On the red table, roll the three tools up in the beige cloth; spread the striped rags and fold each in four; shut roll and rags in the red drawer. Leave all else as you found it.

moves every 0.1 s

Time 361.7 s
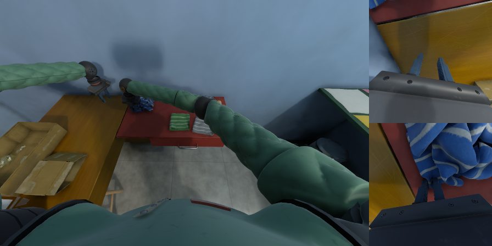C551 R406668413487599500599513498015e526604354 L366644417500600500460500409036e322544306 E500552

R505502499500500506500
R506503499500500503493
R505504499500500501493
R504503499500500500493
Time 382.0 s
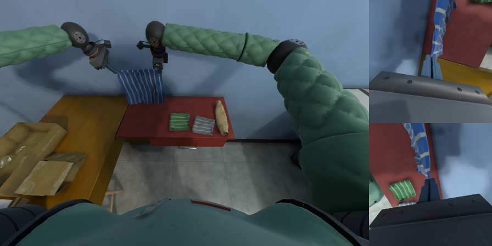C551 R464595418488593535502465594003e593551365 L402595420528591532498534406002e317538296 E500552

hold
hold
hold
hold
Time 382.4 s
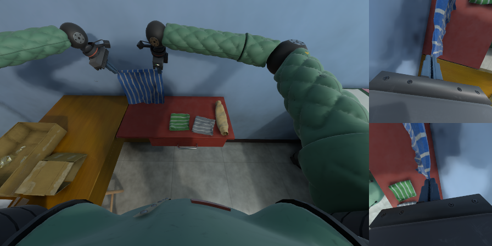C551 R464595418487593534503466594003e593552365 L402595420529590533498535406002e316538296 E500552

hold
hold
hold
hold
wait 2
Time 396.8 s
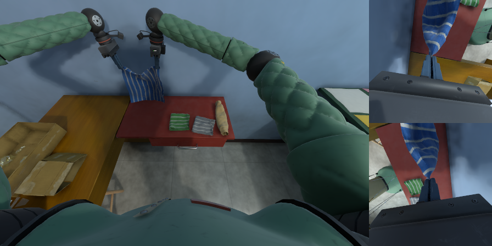C552 R460593427486599500502500600003e578561367 L407593428519598498497499400002e331540319 E500552

R510501511508500500500 L492501511508500500500
R509501511510500500500 L494501511511500500500
R508501510512500500500 L494501510512500500500
R506501508511500500500 L496501507511500500500e498504498
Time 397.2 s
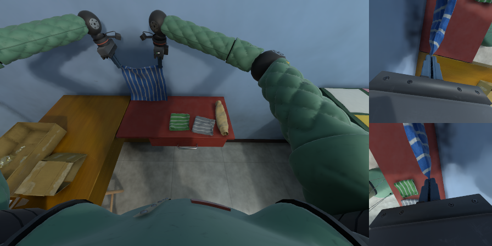C552 R464595432486598514502487599003e583561366 L403595433519597512497513401002e329541316 E500552

R505500505508500500500 L498500505509500500500
R503500502505500500500
hold
R501498499
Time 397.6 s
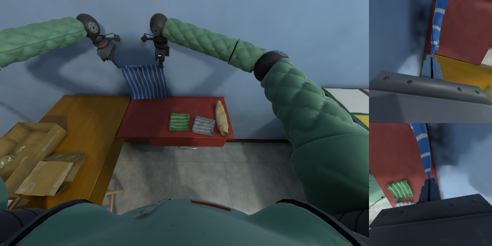C552 R464595434486597521502479598003e585561366 L402596435520596520497521402002e327542314 E500552

hold
hold
hold
hold
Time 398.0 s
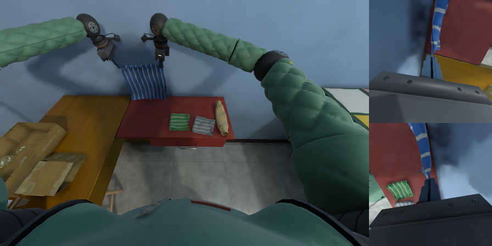C552 R465595433486597521502479598003e585561366 L402596435520596520497521402002e327542314 E500552

R501498498 L501497498
hold
hold
hold
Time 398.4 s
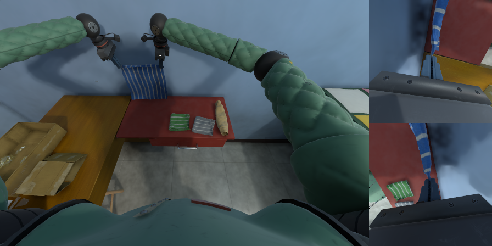C552 R465595433486597521502479598003e585561366 L402595435520596520497521402002e327542314 E500552

hold
hold
hold
hold
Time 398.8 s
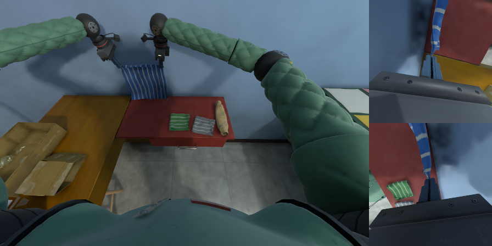C552 R465595433486597521502479598003e585561366 L402595435520596520497520402002e327542314 E500552

hold
hold
hold
hold
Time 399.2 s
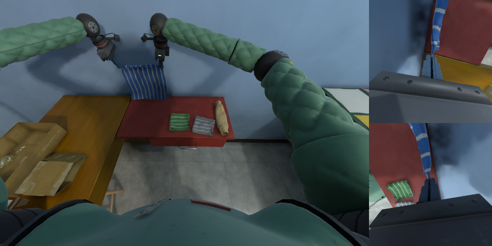C552 R465595433486597521502479598003e585561366 L402595435520596520497520402002e327542314 E500552

hold
hold
hold
R502500502502500500500 L502500502502500500500
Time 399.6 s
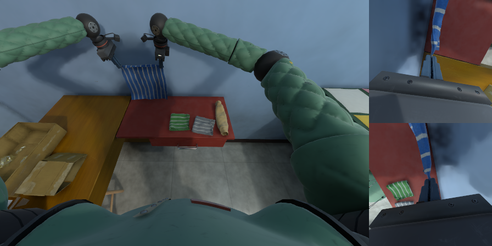C552 R465595433486597521502479598003e585561366 L402595435520596520497521402002e327542314 E500552

R503502505504500500500 L503502505504500500500
R504505509506500500500 L504505509506500500500
R504507512508500500500 L504506512508500500500
R504508514509501500500 L504507513509500500500
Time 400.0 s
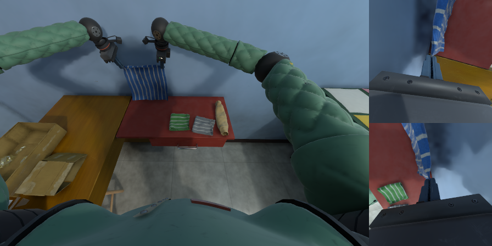C552 R466598438487594530502470595003e586562366 L404598439520594528497529404002e327543315 E500552

R504508514509501500500e498503500 L504507513509500500500
R504508513509500500500 L504507513509500500500
R505506513508500500500 L504506512509500500500
R504506510507500500500 L503505510508500500500
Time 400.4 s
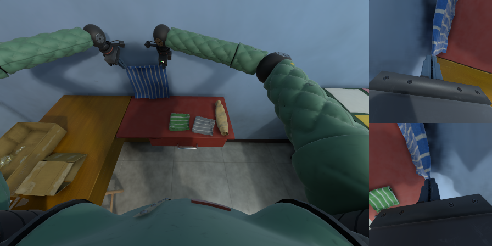C552 R467602444487590541502459591003e588562366 L405602445520590539497541409002e327546315 E500552

R503503507505500500500 L503503507505500500500
R502501503 L502501503503500500500
hold
hold
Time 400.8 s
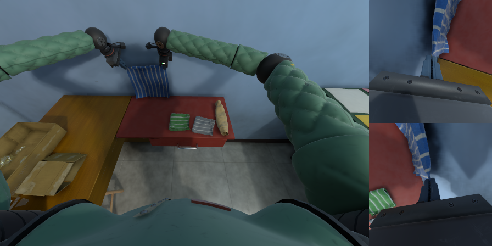C552 R467603446487589544502456590003e588563365 L405603447520588542497544410002e327547315 E500552

hold
hold
R501502496501500500500 L501501496e503501504
R501506492 L501505493501499500500e502502503
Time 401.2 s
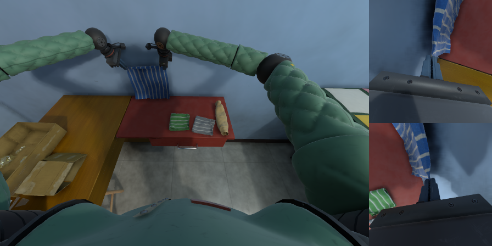C552 R467604445487589544502456590003e588563365 L405604446520588543497544410002e327547315 E500552

R500509486502500500500 L501508487502500500500
R500509482503500500500 L501510482503500500500
R500509479503500500500 L499509478503500500500
R500508478503500500500 L499507478503500500500
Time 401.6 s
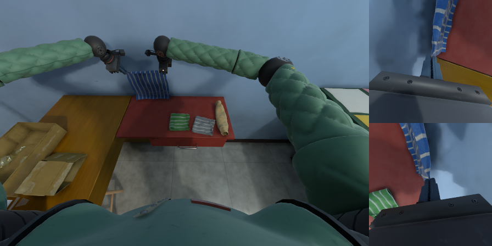C552 R467608438487587547502452588003e591566364 L405608439520586546498547412002e323548309 E500552

R499508478503500500500 L499508478503500500500
R498510479504500500500 L498510479504500500500
R498511480504500500500 L498511480504500500500
R498512482504500500500 L498512482504500500500
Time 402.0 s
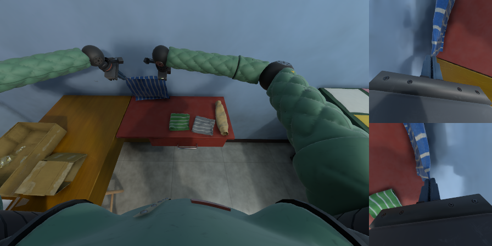C551 R466613430488584552502448585003e593569364 L404613431520584551498552415002e319551302 E500552

R499514483503500500500 L499514483504500500500e495504491
R499515484504500500500e498510499 L499515483504500500500e496505492
R499516484504500500500e497510499 L499515484504500500500
R499516485504500500500 L499517485504500500500
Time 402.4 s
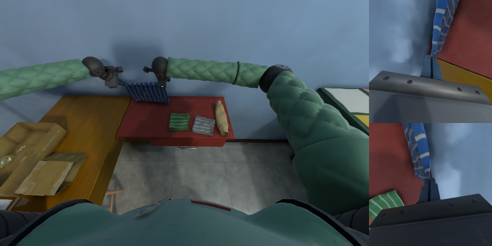C551 R465620424488582556502443582003e594572363 L402620425520581555498557418002e316553296 E500552

R499517485504500500500 L499517486504500500500
R500518486504500500500 L500517485504500500500
R501518486504500500500 L500517485504500500500
R501516486504500500500 L501517485504500500500
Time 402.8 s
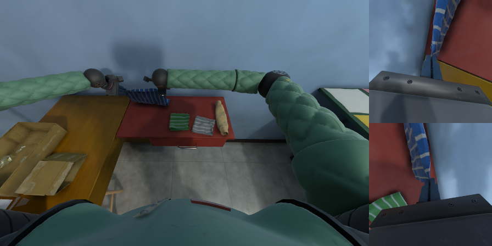C551 R464628418488578561502439579003e595578362 L402628419521578560498561421002e313556291 E500552

R501516486504500500500 L501516486504500500500
R501518485504500500500 L501517486504500500500
R501517486504500500500 L500517486504500500500
R501517485504500500500e497511498 L501517485504500500500
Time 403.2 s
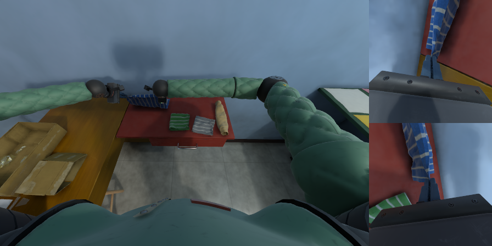C551 R464636413488575565502435576003e596583360 L402636414521574564498566424002e312559286 E500552

R500517485504500500500 L501516485504500500500
R500516485504500500500 L500516485504500500500
R501516484504500500500 L500516484504500500500
R501515484504500500500 L501515484504500500500
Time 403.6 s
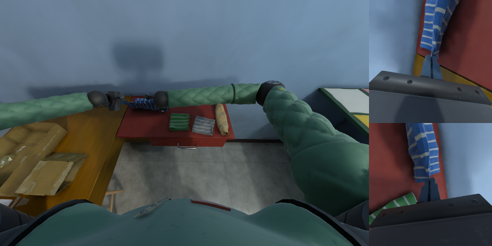C551 R464643407488571569502430572003e596588359 L402643408521570568498570428002e310562282 E500552

R501515484503500500500 L501514484503500500500
R501516483503500500500 L501515483503500500500
R501515483503500500500 L501515483503500500500
R500515482503500500500 L501515482504500500500
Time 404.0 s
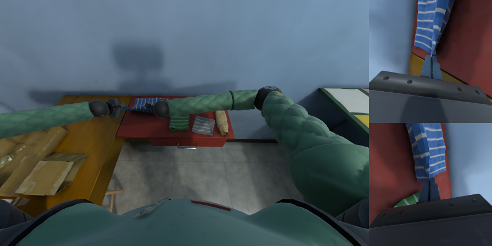C551 R464650400488568572502428569003e595594358 L402650401521568571498572431002e309565278 E500552

R500513482504500500500e496512497 L500513482504500500500
R501513481504500500500e495511497 L500513481503500500500
R501512480503500500500e495511497 L501511480503500500500
R501510479503500500500 L501510479503500501500
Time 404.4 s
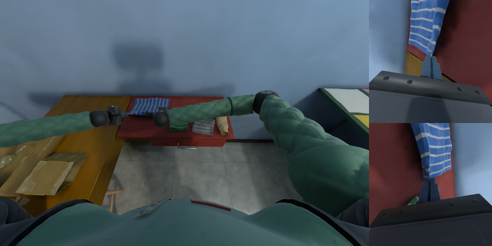C551 R464656393488565575502424565003e595598356 L401656394521564574498576435002e308567273 E500552

R500507479503500500500 L500508479503500501500
R500507477 L501506477502500500500
R500506476502500500500 L500505477502500500500
R501504477e495508498 L500504477502500500500
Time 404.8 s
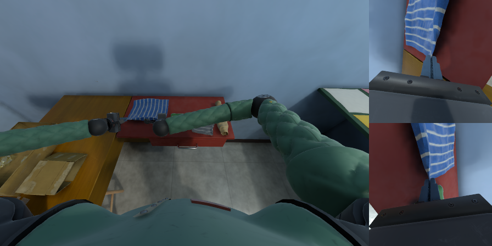C551 R463659383488562577501422563003e593603355 L401659385521562576498578437002e307568268 E500552

R501503477502500500500e494508498 L501504476
R501503477e494508498 L501503477501500500500
R500502480e494508498 L500501480
R500499486501500500500e495505499 L500500486501500500500
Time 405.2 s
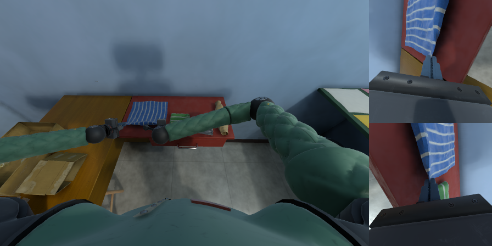C551 R463660375488561578501421562003e592606354 L401660376521561576498578438002e305567263 E500552

R501499492e497502500 L501499492
hold
hold
hold
hold
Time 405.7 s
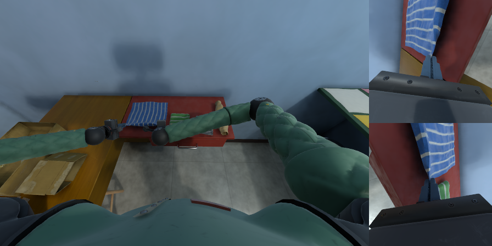C551 R463660374488561578501421562003e592606354 L401660375521561577498579438002e305567262 E500552

hold
L500498499
hold
L500499500
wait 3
R500500499 L501500498
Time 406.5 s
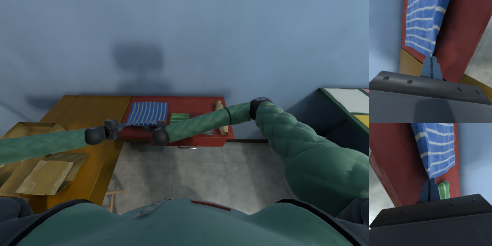C551 R463660374488561578501421562003e592606354 L401661376521561577498579438002e305567261 E500552

R500502498 L502502498
R499505498 L502504498501500500500
R499507499501500500500 L502506499
R500506502502500500500 L502506502502500500500
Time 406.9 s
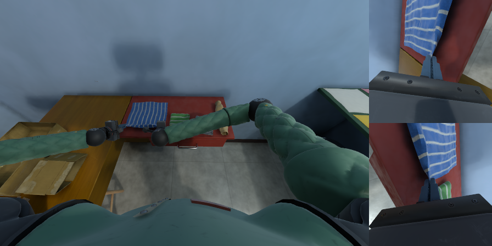C551 R462663374488561579501421561003e591608354 L401663375521560577498579439002e305568262 E500552

R501504505503500500500 L502504505503500500500
R501502505 L501502505
R501500504502500501500 L501500504502500500500
hold
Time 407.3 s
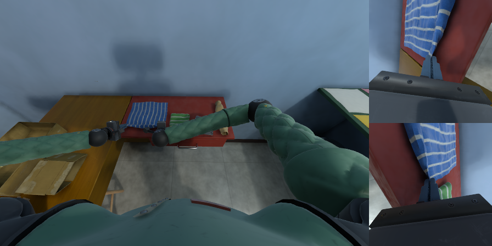C551 R463664376488558580502419559003e591608353 L401664377521558579499581441002e306570264 E500552

R501499500
hold
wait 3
R500499500
hold
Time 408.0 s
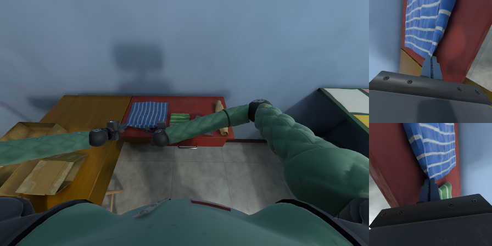C551 R463665377488558581502419559003e591608353 L401664378521558579499581441002e306570264 E500552

hold
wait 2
R501497499500500500513 L501497500500500500513
R501496499 L501496500
R501496499 L500496499
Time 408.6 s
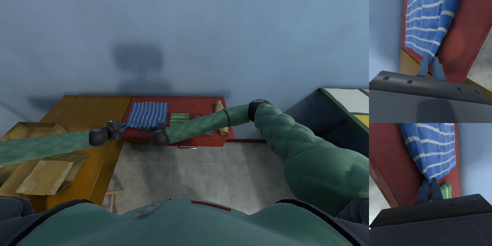C551 R462664377488558580502419559016e591608353 L402664378521558579499581441015e306570264 E500552

hold
hold
hold
R501497496 L501497496
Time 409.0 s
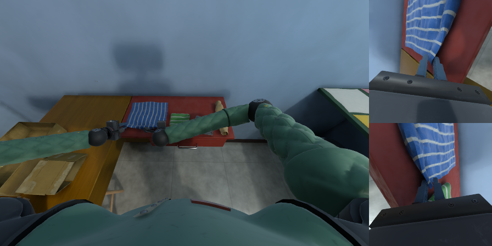C551 R462664377488558581502419559016e591608353 L401664378521558579499581441015e306569264 E500552

R501496491 L501496491
R501494486 L501493485
R500492482e494500501 L501492482
R500491480499500500500e494499502 L501491481499500501500
